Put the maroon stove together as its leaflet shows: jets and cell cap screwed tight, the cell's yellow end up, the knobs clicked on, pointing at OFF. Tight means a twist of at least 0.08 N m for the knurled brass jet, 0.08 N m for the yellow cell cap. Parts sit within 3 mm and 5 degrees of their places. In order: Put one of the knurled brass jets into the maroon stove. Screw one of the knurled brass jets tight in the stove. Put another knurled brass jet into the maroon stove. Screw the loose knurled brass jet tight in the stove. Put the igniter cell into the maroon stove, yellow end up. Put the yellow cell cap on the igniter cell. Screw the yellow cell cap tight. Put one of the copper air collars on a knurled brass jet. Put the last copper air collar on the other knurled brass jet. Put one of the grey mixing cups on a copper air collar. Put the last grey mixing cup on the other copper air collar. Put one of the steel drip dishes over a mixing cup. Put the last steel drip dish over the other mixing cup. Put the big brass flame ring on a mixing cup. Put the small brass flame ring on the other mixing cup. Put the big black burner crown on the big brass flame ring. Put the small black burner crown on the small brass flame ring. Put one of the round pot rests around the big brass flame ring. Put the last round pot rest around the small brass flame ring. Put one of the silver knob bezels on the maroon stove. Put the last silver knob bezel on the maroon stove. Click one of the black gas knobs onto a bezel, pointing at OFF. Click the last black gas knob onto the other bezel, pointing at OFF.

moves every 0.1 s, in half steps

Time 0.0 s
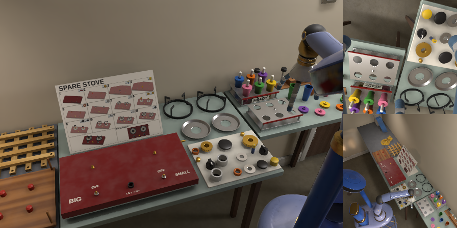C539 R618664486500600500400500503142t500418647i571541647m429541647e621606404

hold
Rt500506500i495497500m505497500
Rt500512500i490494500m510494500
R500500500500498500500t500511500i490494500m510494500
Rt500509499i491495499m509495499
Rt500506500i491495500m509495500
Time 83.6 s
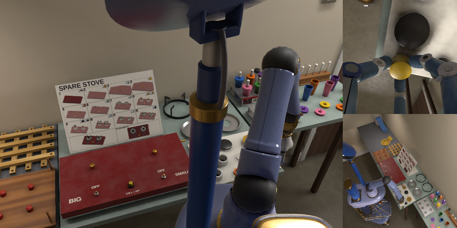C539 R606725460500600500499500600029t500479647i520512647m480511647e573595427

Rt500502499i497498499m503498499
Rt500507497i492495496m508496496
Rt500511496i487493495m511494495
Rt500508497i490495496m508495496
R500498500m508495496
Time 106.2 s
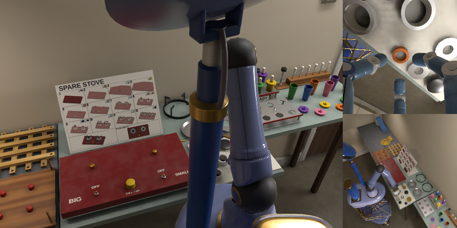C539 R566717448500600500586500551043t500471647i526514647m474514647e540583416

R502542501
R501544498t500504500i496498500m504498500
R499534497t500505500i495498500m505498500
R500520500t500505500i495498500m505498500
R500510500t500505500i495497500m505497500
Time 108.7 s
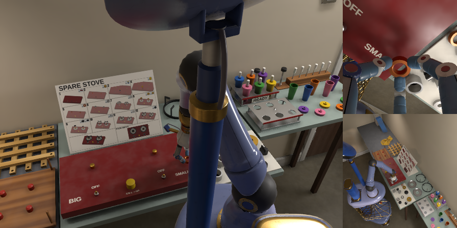C539 R512707448500600500586500551026t500479646i518510646m482510646e515582395

R369488501
R369490501
R369490501
R369492499
R369492499e443542486
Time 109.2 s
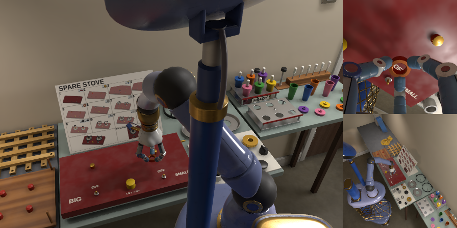C539 R477704447501600500586499551026t500479646i518510646m482510646e501589389

R369494501
R369496501
R369496501
R369498501
R375498502
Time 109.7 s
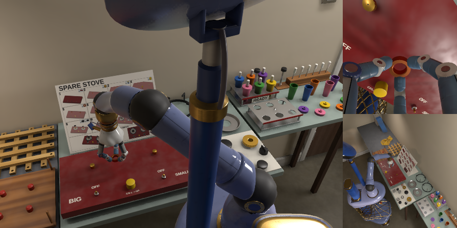C539 R442703446501600500586499551026t500479646i518510646m482510646e486604388

R392500504
R414500503
R443500504
R468500502
R488500503
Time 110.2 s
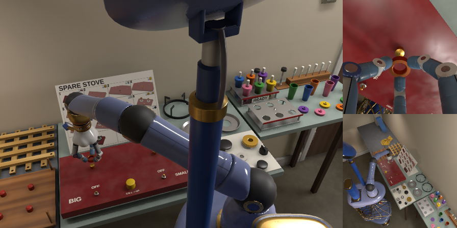C539 R422703446500600500586500551026t500479646i518510646m482510646e479617393

hold
hold
R500498500
R500504500
R502516501501500503500
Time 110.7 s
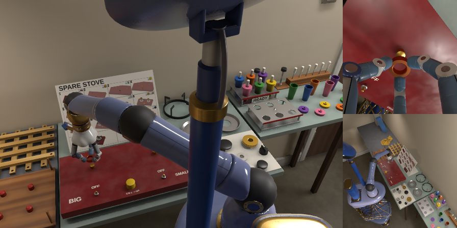C539 R422704446499600500586500551026t500479646i518510646m482510646e479617393

R504528502502500505500
R502534501
R500534500
R499532502
R500526500
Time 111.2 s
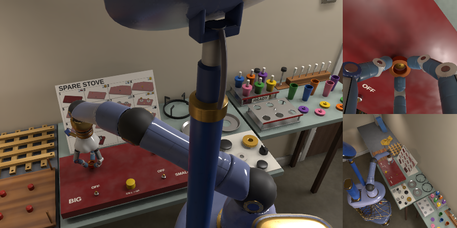C539 R422712446497600501586502551026t500479646i518510646m482510646e478619393

R500520500
R500514500i488492494
R500508500
hold
hold
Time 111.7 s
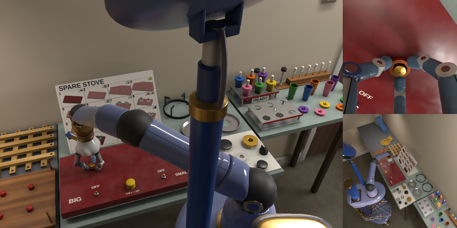C539 R422715446497600501586502551026t500479646i518510646m482510646e478621394

hold
Rt500506498i492495497m508495497
Rt500501500i499499500m501499500
Rt500499500i501500500m499500500
R502496501t500499500i501501500m499501500
R504484500t500498499i501501499m498501499e500494491
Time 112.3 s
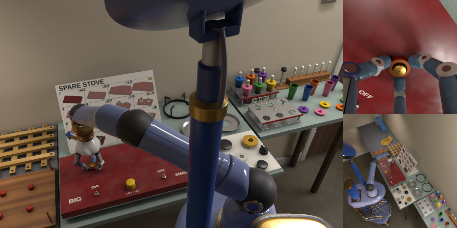C539 R422715447497600501586502551030t500477647i520511647m480511647e478621394

R512472503500502500500t500498499i502501499m498501499
R535460510500508500500t500493500i507504500m493504500
R562454519500512500500t500487500i511507500m489507500
R594460530500518500500t500487501i512507501m488507501
R616470536498522499500i508505500
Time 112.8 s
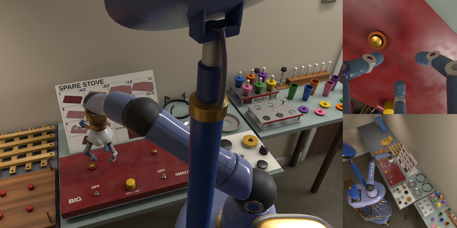C539 R437705451496600501591503542056t500463647i531518647m469518647e483610391

R628484539498524499500
R632494539498526499500
R632502539498526499500m499501500
R632506539499526497500e533474523
R631508541499526497500e530482525
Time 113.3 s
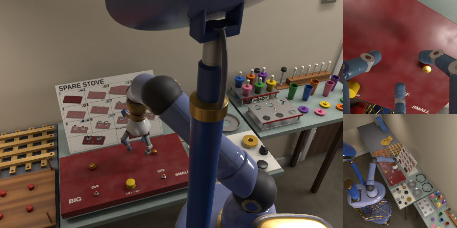C539 R471705462497600501598503520062t500461647i534519647m466520647e494597396

R629512540499526497500
R629514540499524497500
R630516538499524497500
R629516537499526497500
R628518539499526497500
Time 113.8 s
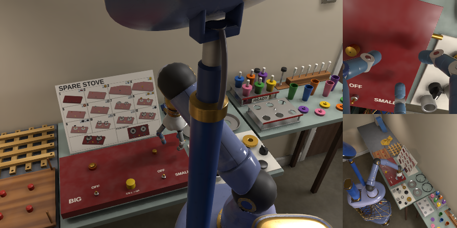C539 R505709473498600501600502497062t500461647i534519647m466520647e503595407

R628520539499524497500
R626522538499524497500e533518556
R612520534499522497500e529522551
R593516527501518498500e528520544
R567512519501512498500
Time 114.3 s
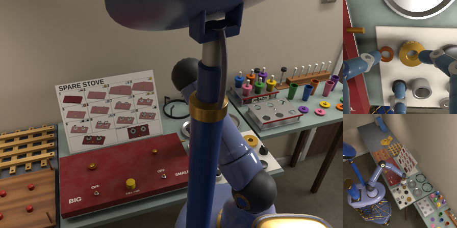C539 R534714482499600500598501478062t500461647i534519647m466520647e512599421

R541508511501508498500
R519504507
R505500503501502498500
hold
hold
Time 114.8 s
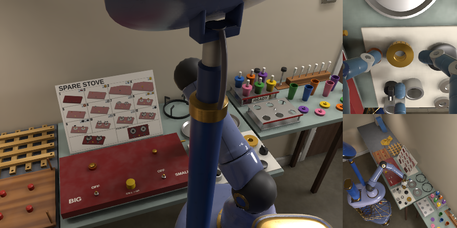C539 R538714483500600500597500475062t500461647i534519647m466520647e514601424

R500512500
R501526498
R501540498
R499546497t500503500i498499500m503498500
R500540500t500506500i496498500m505497500
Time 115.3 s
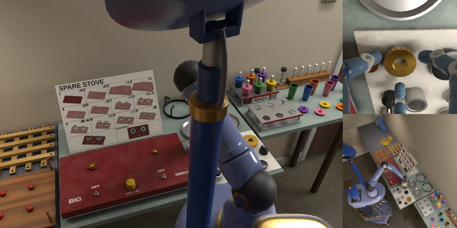C539 R538723483500600500597500475059t500463647i533519647m467519647e513604427

R500526500
R500512500t500506500i496498500m505497500
Rt500506500i496498500m505497500
Rt500501500i496498500m505497500
Rt500503499i498499499m503498499
Rt500507498i493495498m508495497
Rt500512496i488493496m513493495
Rt500513496i486492495m514492494
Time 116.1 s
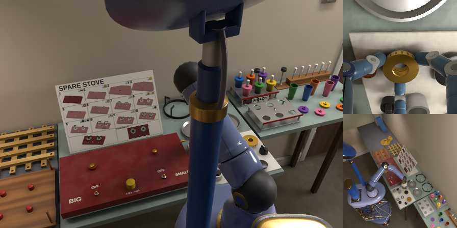C539 R538726483500600500597500475047t500469647i528516646m473516647e514606428

Rt500512496i486492495
R500498500
R500490500
R502482501
R506470505
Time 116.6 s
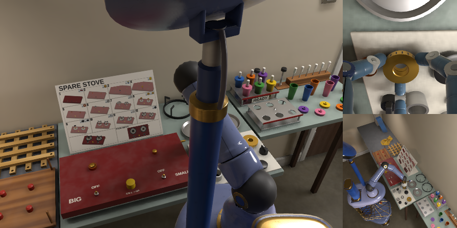C539 R538724483500600500597500475046t500470647i528517646m474516646e514605428

R510462511
R513470515
R512484512
R507494508
hold
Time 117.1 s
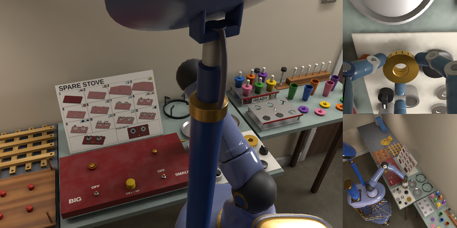C539 R540718486500600500597500475046t500470647i528517646m474516646e515604427

hold
R502508501
R502518501
R500528500
R498532499
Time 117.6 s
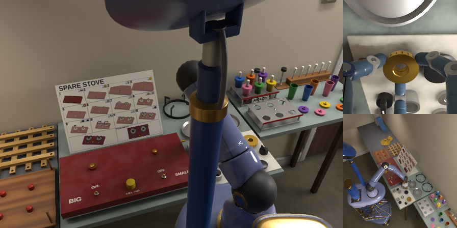C539 R540723486500600500597500475046t500470647i528517646m474516646e515606429

R500526500
R500516500
R500506500
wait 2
R500500500t500506498i493495498m507496498
Rt500501500i499500500m501500500
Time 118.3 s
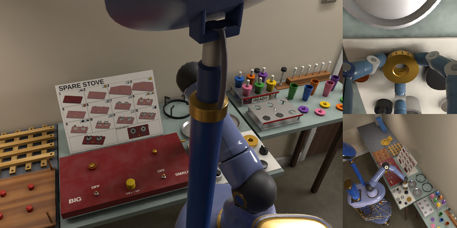C539 R540726486500600500597500475047t500469647i528517647m473516647e515608431

Rt500499500i501500500m499500500
R500496500t500498500i501501500m499501500
R500486500t500498500i502501500m498501500
R498476499499504502500t500497500i502501500m498501500
R488464492499520502500t500493500i505503500m494503500
R474460485500538500500i504502500
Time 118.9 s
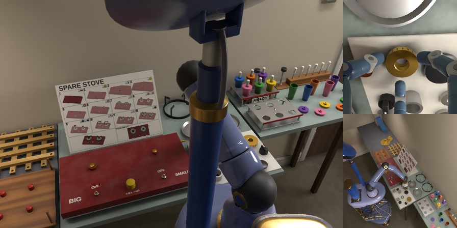C539 R540722485500600500596500472054t500466647i531518647m471518647e515605428

R459466478498560499500e453490460
R449478473498576499500t500504500i497498500m503498500
R450488476498576499500t500506500i495497500
R458494477498564499500t500506500m505497500
R470498483498546499500t500506500i496497500m505497500
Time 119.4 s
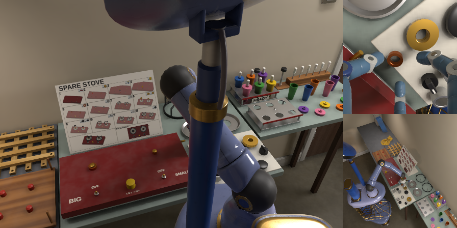C539 R528715479500600500562500421053t500466647i530518647m470518647e504604418

R481500489498528499500i496497500m505497500
R491500496500514500500t500503499i497498499m503498499
Rt500506498i492496498m508495498
R500500500t500502500i499500500m502499500
Rt500499501i500500501m499500501
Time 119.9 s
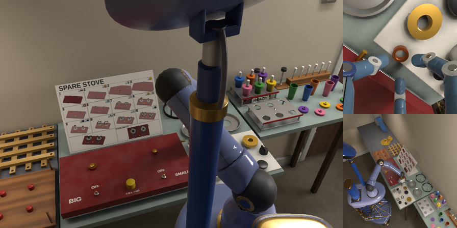C539 R525715478500600500551500414037t500473646i524514646m478513646e501604416

R500502500
R501512498m498501500
R501526498
R503540499
R502546501t500504500i497498500m503499500
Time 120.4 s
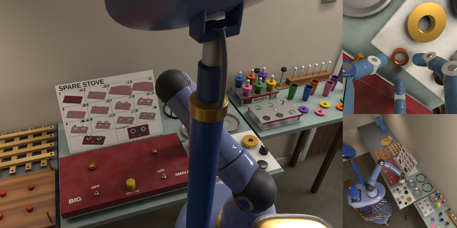C539 R525721477500600500551500414042t500471647i526515647m475514646e501607419

R500538500t500506500i495497500m504498500
R500526500t500506500m504498500
Rt500506500i495497500m504498500
Rt500506500i495497500m504498500
R501500498t500506500i495497500m504498500
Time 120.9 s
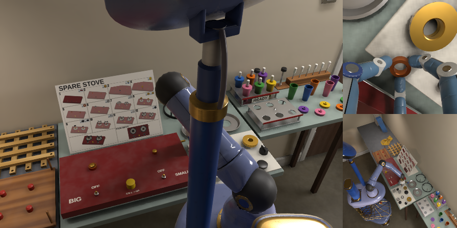C539 R525726478500600500551500414029t500479647i520511647m480512647e501610421

Rt500502499i498499499m501499500
Rt500505497i493496496m506496497
Rt500509495i488493493m511493494
Rt500512495i485491493m514492493
Ri486492493
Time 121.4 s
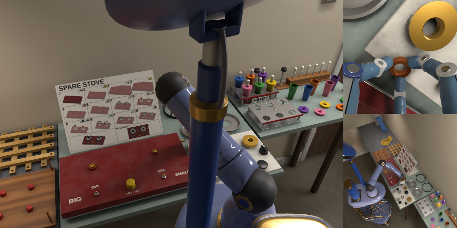C539 R525727477500600500551500414026t500480647i518511646m481511646e501610421

R500496500
R500486500t500511495
R496468498
R487440496500494500500
R469418492500484500500e495460451
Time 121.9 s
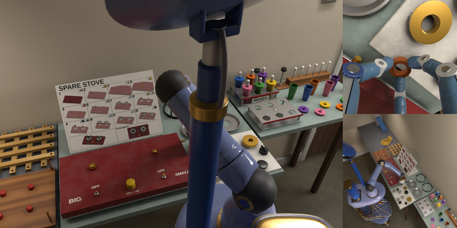C539 R524720477500600500552500415026t500481646i518511646m481511646e501606418

R435416482500466500500e486458436
R401426475498450499500
R380446469498440499500
R374466466498436499500
R380484467500440500500
